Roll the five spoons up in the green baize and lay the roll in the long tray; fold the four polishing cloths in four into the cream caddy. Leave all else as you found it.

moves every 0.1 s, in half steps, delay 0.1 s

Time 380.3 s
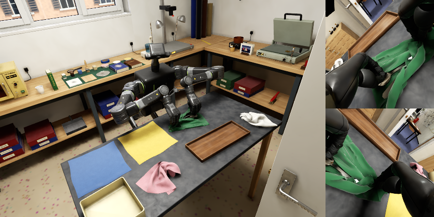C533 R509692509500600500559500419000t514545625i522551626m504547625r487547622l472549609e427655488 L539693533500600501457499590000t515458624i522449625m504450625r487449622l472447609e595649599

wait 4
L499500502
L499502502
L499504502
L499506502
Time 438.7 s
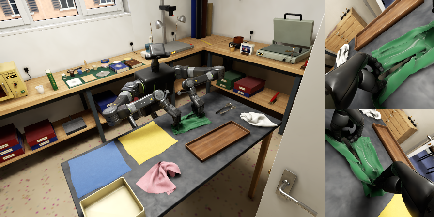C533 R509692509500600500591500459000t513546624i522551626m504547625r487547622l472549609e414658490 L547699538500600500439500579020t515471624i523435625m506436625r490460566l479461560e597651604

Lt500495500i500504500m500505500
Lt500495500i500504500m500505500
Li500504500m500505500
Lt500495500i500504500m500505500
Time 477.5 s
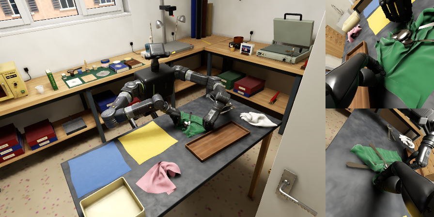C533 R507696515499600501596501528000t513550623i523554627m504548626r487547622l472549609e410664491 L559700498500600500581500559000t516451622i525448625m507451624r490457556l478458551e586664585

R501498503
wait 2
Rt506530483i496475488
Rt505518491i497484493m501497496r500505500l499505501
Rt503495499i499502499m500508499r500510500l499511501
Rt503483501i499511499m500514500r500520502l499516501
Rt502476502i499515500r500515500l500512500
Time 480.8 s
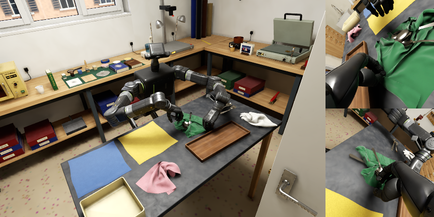C533 R506682502500600501581500559022t515528624i521565626m504565625r487566622l472568609e416660490 L559700498500600500581500559000t516451622i525448625m507451624r490457556l478458551e586663585

Rt500498500i500503500m500501500
Rt500489502i501513502m501508501r501494497l501499500
Rt500475502i502527502m501522503r502479482l504486494
Rt500466499i502530500m502533501r502474463l507472477
Rt500470497i502527497m502533499r502480455l506473458
Ri501516496m502522497r501495466l502486459
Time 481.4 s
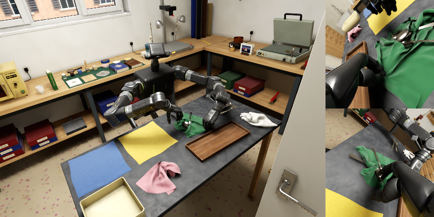C533 R506682502500600501581500559066t515507626i522590628m505585628r489546604l477553602e416660490 L559700498500600500581500559000t516451622i525448625m507451624r490457556l478458551e586663585

Rl500498476
Rr500500494l500502491
Rt500503501i500501500m500500499r500500495l500501496
R505498504499502502500t500510501i500495500m500494500
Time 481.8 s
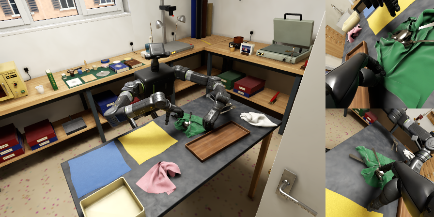C533 R506682502500600501581500559096t515488623i523603625m506606625r490540570l479539563e416660490 L559700498500600500581500559000t516451622i525448625m507451624r490457556l478458551e586663585

R508500507499504502500t500511501i500489500m500488500
R515500516500510500500t500512500i500488500m500487500
R522502526500518500500t500511500i500489500m500488500
R532502535498524499500t500512500i500488500m500488500
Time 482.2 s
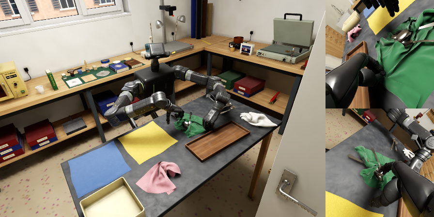C533 R507682503499600501583501556080t515500624i523593625m506596625r490540566l478539559e417660490 L559700498500600500581500559000t516451622i525448625m507451624r490457556l478458551e586663585

R536502541498530499500t500514500i500488500m500488500
R539504545500532500500t500513500i500489500m500488500
R539504545500532500500t500511500i500488500m500488500e523484496
R541504545500532500500t500509500i500488500m500488500 Le502500501
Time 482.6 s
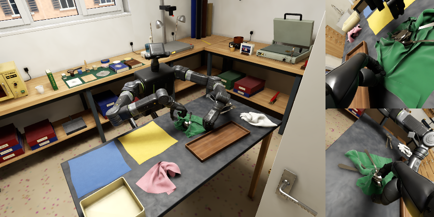C533 R513683510499600500592501540051t515515624i523579625m506581625r490540566l478539559e420659489 L559700498500600500581500559000t516451622i525448625m507451624r490457556l478458551e586663585

R541504543498532499500t500509500i500488500m500488500
R539504543501532498500t500510500i500495500m500489500
R538508540501532498500t500503500i500495500m500495500
R535512537500530500500t500504500m500496500
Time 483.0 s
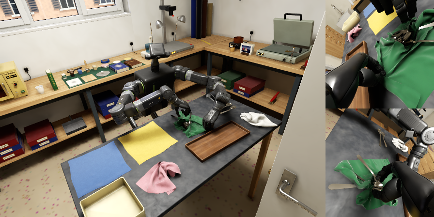C533 R521684519499600500598501519026t515526625i523566626m506567625r490540566l478539559e427655488 L559700498500600500581500559000t516451622i525449625m507451624r490457556l478458551e587663585

R534516534500526500500t501504499i500496499m500498499
R533516532498524499500t501515496i499492498m500493498r500500498l501500498
R532518529498524499500t500504499i500498500m500498500r500501500l501500500
R530520528500524500500t500498501i501502501m500501501r500500501
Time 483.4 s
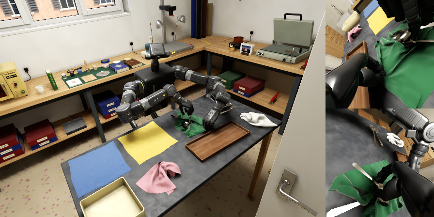C533 R528687525499600500600501500014t515533624i523561625m506562624r490540566l479539559e436654488 L559700498500600500581500559000t516451622i525449625m507451624r490457556l478458551e587663585

R529520526500524500500r500500501l500500501
R524520522500518500500t500495501
R517518517500514500500i500501500
R509518510500508500500
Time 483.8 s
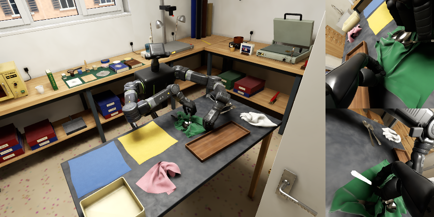C533 R534692530499600501599501484017t515531624i524563626m506563625r490540566l479539559e446655489 L559700498500600500581500559000t516451622i525448625m507451624r490457556l478458551e587663585

R504518506
R501516503
R499514502
R499510502e501500503
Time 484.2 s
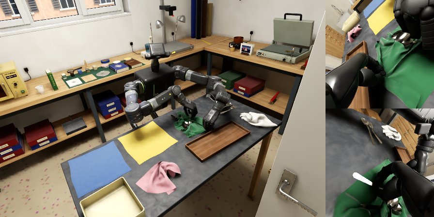C533 R535696531499600501598501482018t515530624i524563626m506563625r490540566l479539559e447657490 L559700498500600500581500559000t516451622i525449625m507451624r490457556l478458551e587663585

R500508500
hold
hold
hold
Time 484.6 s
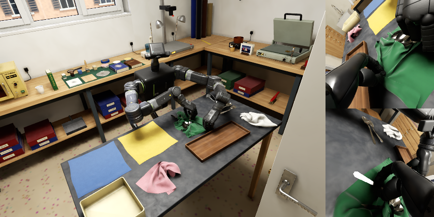C533 R535697531499600501598501482018t515530624i524563626m506563625r490540566l479539559e447657490 L559700498500600500581500559000t516451622i525449625m507451624r490457556l478458551e587663585

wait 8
R499500502
hold
R500500500
hold
hold
hold
hold
hold
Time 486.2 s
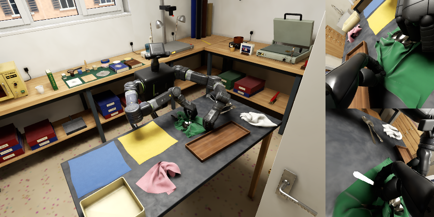C533 R535697531499600501598501482018t515530624i524563626m506563625r490540566l479539559e447657490 L559700498500600500581500559000t516451622i525449625m507451624r490457556l478458551e587663585

R499500502
R499502502
R499504502
R499504502
R500504500
R500506500
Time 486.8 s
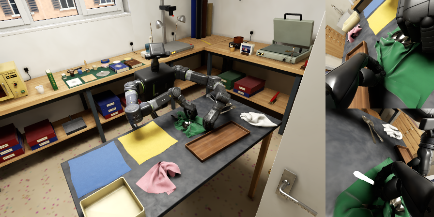C533 R535698531499600501598501482018t515530624i524563626m506563625r490540566l479539559e447657490 L559700498500600500581500559000t516451622i525449625m507451624r490457556l478458551e587663585

R502506501
R501506503
R499504502
R499504502
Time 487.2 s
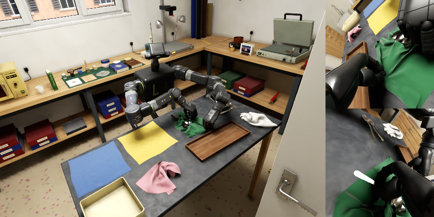C533 R535700531499600501598501482018t515530624i524563626m506563625r490540566l479539559e447658490 L559700498500600500581500559000t516451622i525449625m507451624r490457556l478458551e587663585

R499504502
hold
R499502502
hold
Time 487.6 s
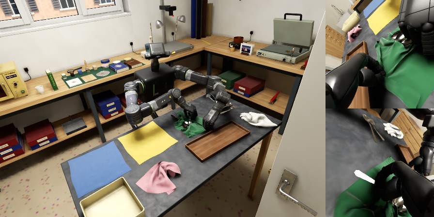C533 R535700531500600501598500482018t515530624i524563625m506563625r490540566l479539559e446659490 L559700498500600500581500559000t516451622i525449625m507451624r490457556l478458551e587663585

R499498502m500501500 L499498502500500500500
hold
hold
R499498502
hold
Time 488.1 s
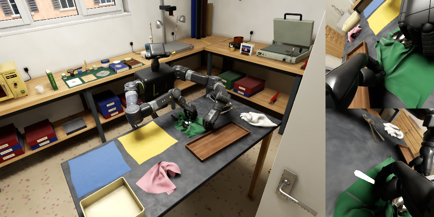C533 R535700531499600501598501482018t515530624i524563625m506564625r490540566l479539559e447658490 L559700498500600500581500559000t516451622i525448625m507451624r490457556l478458551e587663585

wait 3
Rt500504500i500495500m500495500
hold
Rt500504500i500494500m500495500
Rt500504500i500494500m500495500
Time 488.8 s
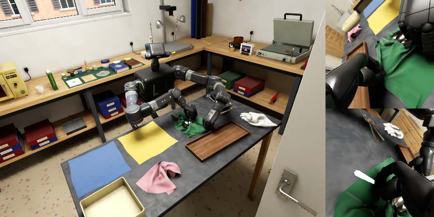C533 R535700531499600501598501482013t515533624i524560626m506560625r490540566l479539559e447658490 L559700498500600500581500559000t516451622i525448625m507451624r490457556l478458551e587663585

Ri500494500m500495500
Rt500504500i500494500m500495500
Rt500499500i500499499m500495500
Rm500495500
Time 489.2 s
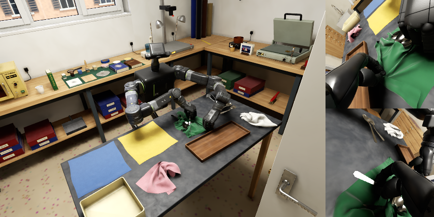C533 R535700531499600501598501482005t515535625i524555626m506555625r490540566l479539559e447658490 L559700498500600500581500559000t516451622i525448625m507451624r490457556l478458551e587663586

Rt500502499i499499499m500499499
Rt501516495i498490497m499495496r500500499l500500499
Rt503528489i496484495m499490493r500500497l500500497
Rt504535483i495481492m498485491
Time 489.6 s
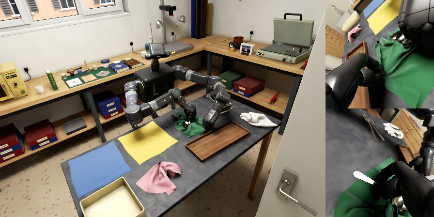C533 R535700531499600501598501482002t515536624i524554625m506552625r490540566l479539559e447658490 L559700498500600500581500559000t516451622i525448625m507451624r490457556l478458551e587663585

Rt504528485m499488493r500500497l501501497
Rm498490494r500500497l501501498
Rt503526486m498490494l501501498
Rm499492496r500500497l500500498
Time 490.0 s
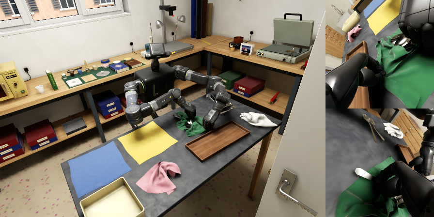C533 R535700531499600501598501482000t516546621i525549625m506545621r490540562l479540556e447658490 L559700498500600500581500559000t516451622i525448625m507451624r490457556l478458551e587663585

Rr500500497l500500498
Ri493485493l500500498
Rm499492495r500501497l500501498
Rt503525487l500501498
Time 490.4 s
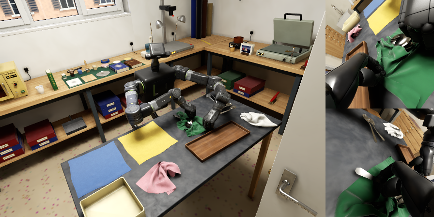C533 R535700531499600501598501482000t516546621i525549625m506544621r490540559l479540553e447658490 L559700498500600500581500559000t516451622i525448625m507451624r490457556l478458551e587663585

Ri494484492
Rr499501499l500501499
Ri494483492
Rt504525486r499502499
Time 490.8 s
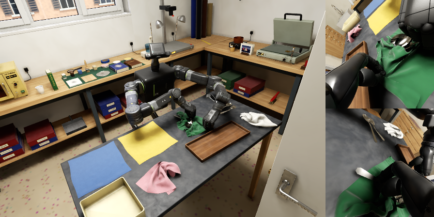C533 R535700531499600501598501482000t515547621i523550625m505544621r490541557l478542551e447658490 L559700498500600500581500559000t516451622i525448625m507451624r490457556l478458551e587663585

hold
Rm500492495
hold
hold
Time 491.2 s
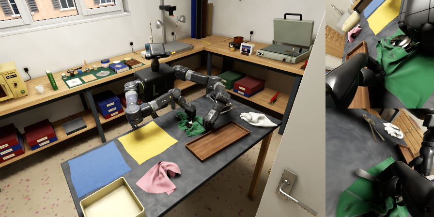C533 R535700531499600501598501482000t516547621i525549625m505544621r490543556l478542551e447658490 L559700498500600500581500559000t516451622i525448625m507451624r490457556l478458551e587663585

Rt503523488i494485493m500493496
Rt502511495i497494497m500501500r500499502l501498502
Rt500493501i499506500m501513503r500498507l501497504
Rt499483503i499514501m501518504r500498509l501498507
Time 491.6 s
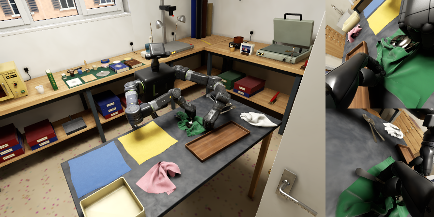C533 R535700531499600501598501482000t516547621i525549625m505545622r490542557l478541552e447658490 L559700498500600500581500559000t516451622i525448625m507451624r490457556l478458551e587663585

Ri499513500m501517504l500499506
Ri500511500r500500504
Ri499508500l500500502
Ri499502500
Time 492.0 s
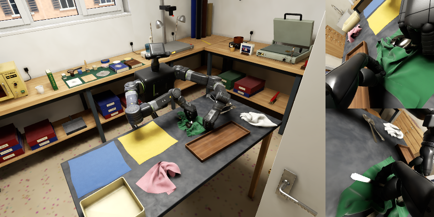C533 R535700531499600501598501482017t515531624i524564625m506563625r490540565l478539558e447658490 L559700498500600500581500559000t516451622i525448625m507451624r490457556l478458551e587663585

Ri500499500
hold
hold
Ri500499500m501501500
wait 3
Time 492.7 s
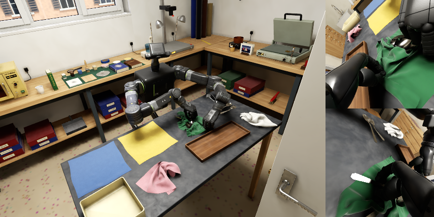C533 R535700531499600501598501482018t515530624i524563625m507563625r490540566l478539559e447658490 L559700498500600500581500559000t516451622i525448625m507451624r490457556l478458551e587663585

R499496502498500499500
R499494502m499500500
R499492502
hold
hold
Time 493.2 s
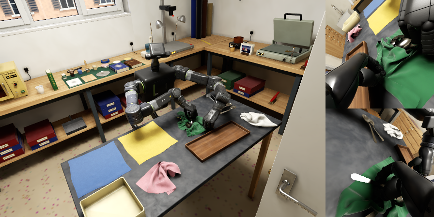C533 R535699531500600500598500482019t515530624i524563625m506564625r490540566l478539559e447658490 L559700498500600500581500559000t516451622i525448625m507451624r490457556l478458551e587663585

R499496502
hold
hold
hold
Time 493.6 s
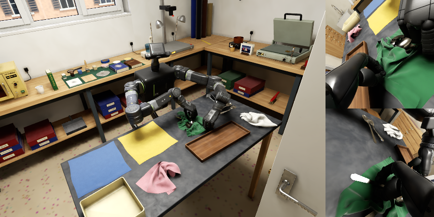C533 R535699531500600500598500482018t515530624i524563625m506564625r490540566l478539559e447658490 L559700498500600500581500559000t516451622i525448625m507451624r490457556l478458551e587663585

Rt500505500i500496500m500495500
Ri500495500
Rt500505500i500495500m500495500
Rt500505500i500495500m500495500
Rt500505500i500495500m500495500
